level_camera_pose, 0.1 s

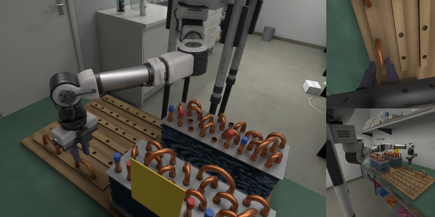R -206 490 414, 0 100 0, 55 0 84, 22. Base. Camera 596, 4 59 80, 100 -7 0
R448623353500600500555500584022 B500500500

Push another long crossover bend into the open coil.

R448626354500600501554499584022
